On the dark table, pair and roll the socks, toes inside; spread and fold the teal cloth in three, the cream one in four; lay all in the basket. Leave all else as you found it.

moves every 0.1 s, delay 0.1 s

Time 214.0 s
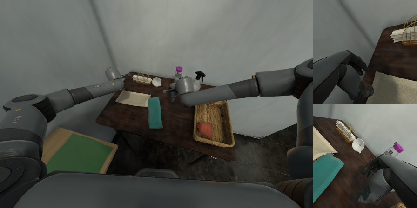C552 R525629367497600500496500600047t517515624i526579625m506579625r485579621e595539301 L425640399500600500559500419040t517482624i526425625m506425625r485425621e399570299 E503553

R532491479500503498500t500499500m500501500r500501500e525489476 L494497492499483501500
R531492480t500499500i500501500m500501500r500501500e523490475 L494498492499483500500
R526493483499502499500 L496498493500486500500
R520494487 L497499494500490500500
R510497493 L498500497499494500500
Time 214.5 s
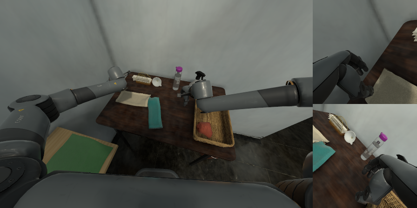C552 R542624357500600500500500600049t517514624i527580625m506580625r484580621e608534288 L422639395500600501580500440040t517482624i526425625m506425625r485424621e400571300 E503553

hold
hold
hold
L501501500500499499500
L501504500499497498500
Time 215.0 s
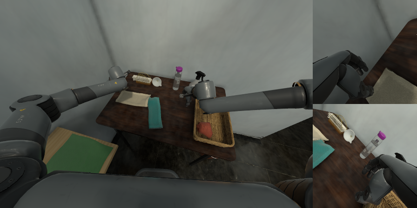C553 R543624356500600500500500600050t517514624i527580625m506580625r484580621e610533285 L422640394500600500582499443040t517482624i526425625m506425625r485424621e401572300 E503553

L502509500497494496500
R500500500 L503513500496492494500
L502515500496492494500
L502517500496492494500
L502517500498494496500
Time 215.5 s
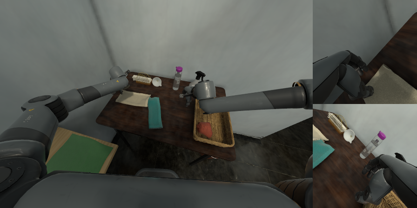C553 R543624356500600500500500600050t517514624i527580625m506580625r484580621e610533285 L423646394510599494588488454040t517482624i526425625m506425625r485424621e405574302 E503553

L501517500499497498500
L500516500
L500515500
L500513499e503502501
L500510499i500501500r500501500
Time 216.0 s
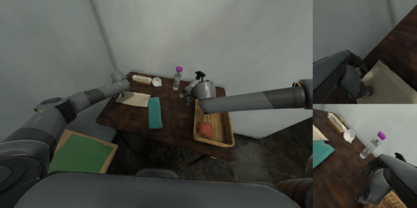C552 R543624356500600500500500600050t517514624i527580625m506580625r484580621e610533285 L424655394513599493590485458040t517482624i526425625m506425625r485424621e410579303 E503553

L501507499
L501506499499500499500t500498500i500501500m500502500r500503500
L502506499t500495500i500502500r501506500
L503506498t501490498i500504499m500503499
L504506497498501498500t501486497i499507499m500504499r500504500
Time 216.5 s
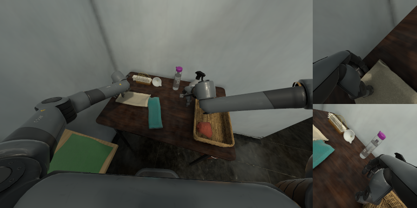C552 R543624356500600500500500600050t517514624i527580625m506580625r484580621e610533286 L423655395513599494590486458035t517479624i526427624m506427624r485429621e410578304 E503553

L504506497r500503500
L504506497498500498500i500505500m500503500
L505505497498500497500t500496499i500504500m500503500r500503500
Lt500496500i500503500
L504505498i500503500m500502500r500503500
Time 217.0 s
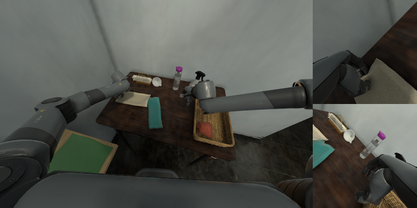C552 R543624356500600500500500600050t517514624i527580625m506580625r484580621e610533286 L425656394516598493589483459016t518466621i525435623m506432623r486434621e410578304 E503553

L504505497499500498500t500497500i500503500m500502500
L505505497t500497499m500503500r500503500
L504505497498501498500t500497499i500502500
L504505497498501498500i500502500r500503499
L504505498t500498500i500502500m500502500
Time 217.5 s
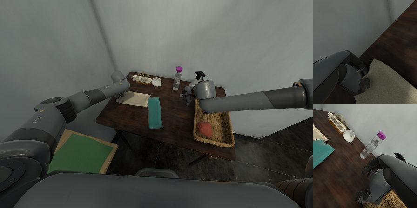C552 R543624356500600500500500600050t517514624i527580625m506580625r484580621e610533286 L426656393518598492589480458009t518462620i525438623m506436623r486437621e410579304 E503553

L504505498499500498500t500497500i500502500
L504505497i500502500r500501500
Li500503500m500502500r500501500
L503505498t500496499r500502500
hold
L504502497i500504500m500502500
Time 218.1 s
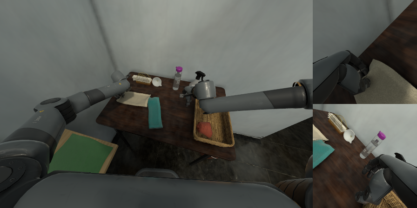C552 R543624356500600500500500600050t517514624i527580625m506580625r484580621e610533286 L427656393519598492589479459007t518462621i525439623m506437623r486440621e410579303 E503553

L506497496m500503500r500501500
L507489496t500495499i500504499
L508482496i500504499r500502500
L508480496t501494498i500505498m500503499
L507483496t501494498r500502500
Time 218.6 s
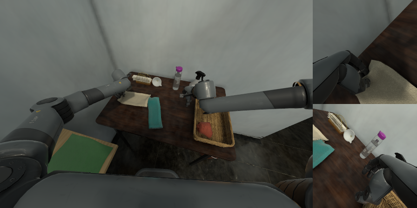C553 R543624356500600500500500600050t517514624i527580625m506580625r484580621e610533285 L430651391520598491588478459006t517462621i525440624m506438624r486442621e408577302 E503553

L504491498499500500500
Li500505499
L501500500
hold
Lm500503499
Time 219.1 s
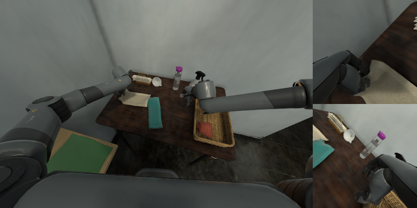C553 R543624356500600500500500600050t517514624i527580625m506580625r484580621e610533285 L432647390520598490588478459005t518462621i525441624m506439624r487443621e407576302 E503553

Lt500493498
hold
L501498500m500503499r500501500
L503495500i500505498
L506491500t501493498
L509488499
L511485498500500501500
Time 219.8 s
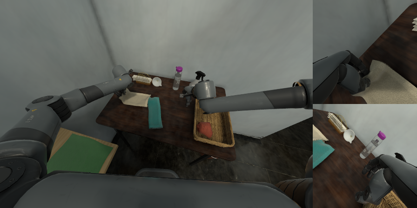C552 R543624356500600500500500600050t517514624i527580625m506580625r484580621e610533285 L434644390520598491588478459005t517461622i525441624m506439624r487444621e407575303 E503553

L513484498501499501500
L517484498e503493505
L520486496500500501500
L522488495500500501500
L524491494500499501500
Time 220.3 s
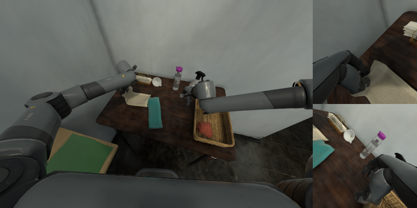C552 R543624356500600500500500600050t517514624i527580625m506580625r484580621e610533285 L443636389518598492589480459005t517461622i525440624m506439624r487444621e409573305 E503553

L525494494
L526499494
L528504493500500501500
L528509493500499501500
L527513493
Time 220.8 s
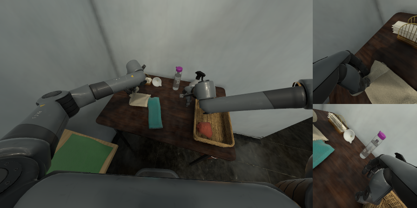C552 R543624356500600500500500600050t517514624i527580625m506580625r484580621e610533285 L456635386517598492590481460004t517461622i525440624m506439624r487444621e414574307 E503553

L525516494e517507504
L521520495500500501500e517506503
L518521496e515508501
L514521496500499500500e512509499
L510517497500499499500e509507499
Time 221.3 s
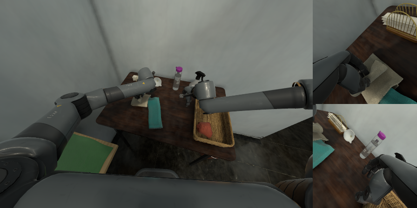C552 R543624356500600500500500600050t517514624i527580625m506580625r484580621e610533285 L469645383516598492590482461004t517461622i525440624m506439624r487444621e424579309 E503553

L507511498
L505506498500500498500
L505502499499500497500t500497499i500504499m500502499r500498500
L504499499499500497500t500505501i500498500m500498500r499494500
L504498499499500497500t500509502i500495501m500497501r499492500
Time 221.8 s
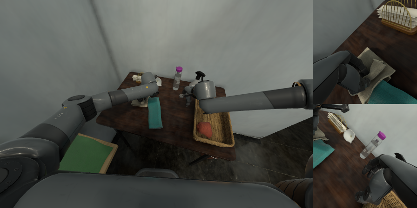C552 R543624356500600500500500600050t517514624i527580625m506580625r484580621e610533285 L473650382519598492590479462005t517461622i525440624m506439624r487444621e427581309 E503553

L504498499499500497500t500509502m500496501r499493500
L504498499499500497500t500510501i501494501m500495500r499493500
L504498499499500497500t500504500i500498500m500498500r500497500
L504499499498500497500t500506500i501495500m500495500r500495500
L505499499498500497500t500501500i500498500m500498500r500498500
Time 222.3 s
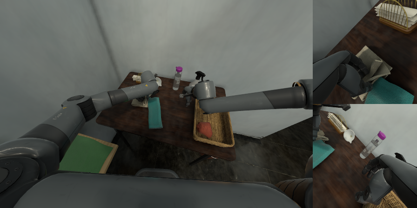C552 R543624356500600500500500600050t517514624i527580625m506580625r484580621e610533285 L476649381525596490589473462023t517473624i525434625m506434625r486433621e426581309 E503553

L506497499498500495500t500505500i501494500m500494500r499494500
L508495499497500493500t500502500i500498500m500498500r500498500
L508492498497500493500t500505500i500495500m500495500r500495500
L508489498497500494500t500502500i500499500m500498500r500499500
L506484498498501495500t500503500i500497500m500497500r500497500
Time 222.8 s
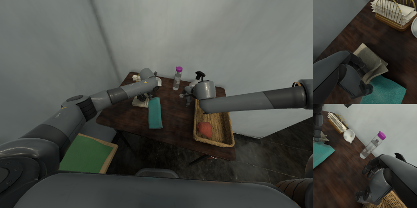C552 R543624356500600500500500600050t517514624i527580625m506580625r484580621e610533285 L480647380535592485585462464035t517479624i526427625m506427625r485427621e426581309 E503553

L504481499499502497500t500502500
L500483500500505500500t500502500i500498500
L496485502501510502500t500502500m500499500r500499500
L492491503501514503500
L489495503502517503500i500499500m500499500r500499500e488491500
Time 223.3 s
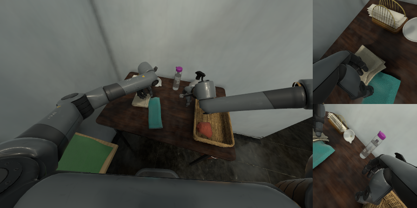C552 R543624356500600500500500600050t517514624i527580625m506580625r484580621e610533285 L481638380535592480580460455040t517481624i526425625m506425625r485425621e423578309 E503553

L488498503503519503500e486491499
L488499503503519503500t500501500
L488498503503518502500
L488499503503518502500i500499500m500499500r500499500
L488499503503518502500
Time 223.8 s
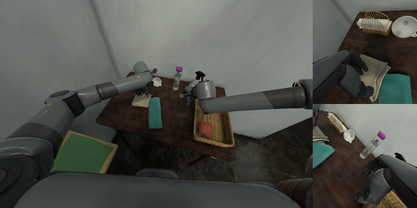C552 R543624356500600500500500600050t517514624i527580625m506580625r484580621e610533285 L474637382523594475563466430042t517482624i526424625m506424625r485424621e417575308 E503553

L488499503503518502500t500501500
L488499503504518502500
L487499503504518501500r500499500
L487499502504519501500
L487498503504519501500i500499500m500499500
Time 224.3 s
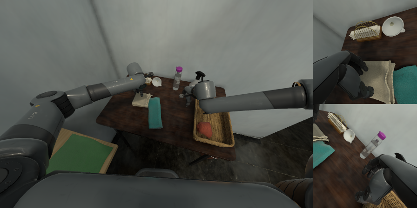C552 R543624356500600500500500600050t517514624i527580625m506580625r484580621e610533285 L467636383510596475536474410043t517483624i526423625m506423625r485423621e409573305 E503553

L488498503504518500500e485493493
L488499502504518500500t500501500e484492492
L488499502504518500500e485494491
L487499502504518500500r500499500e486494491
L487498503504518499500
